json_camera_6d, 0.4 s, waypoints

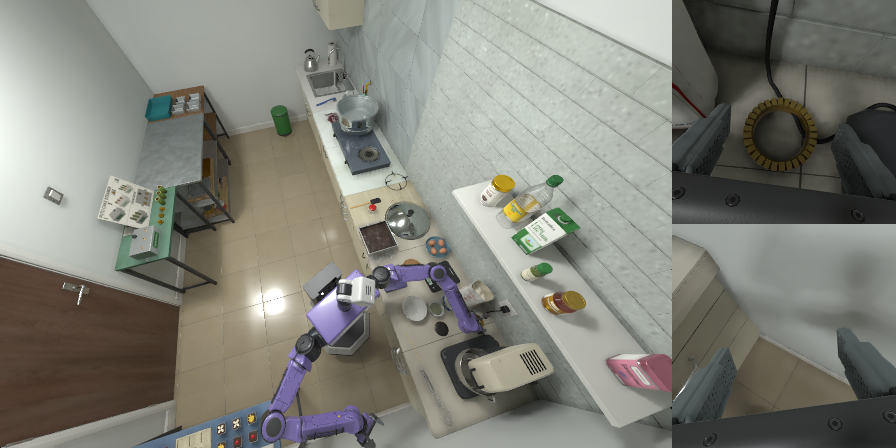R 185 994 1061, 57 70 43, -59 71 -38, 94. L 854 580 1341, 71 19 67, 23 84 -49, 94. Base. Camera 1553, -4 -50 -87
{"right": {"position": [0.185, 0.994, 1.061], "rotation": [0.570, 0.035, -0.821, -0.591, 0.711, -0.380], "gripper": 0.094}, "left": {"position": [0.854, 0.580, 1.341], "rotation": [0.661, -0.507, -0.552, 0.235, 0.839, -0.490], "gripper": 0.094}, "base": [0.000, 0.000, 0.000]}

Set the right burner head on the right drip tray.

{"right": {"position": [0.186, 0.994, 1.061], "rotation": [0.570, 0.035, -0.821, -0.591, 0.711, -0.380], "gripper": 0.094}, "left": {"position": [0.872, 0.602, 1.384], "rotation": [0.655, -0.529, -0.540, 0.272, 0.831, -0.485], "gripper": 0.094}, "base": [0.000, 0.000, 0.000]}
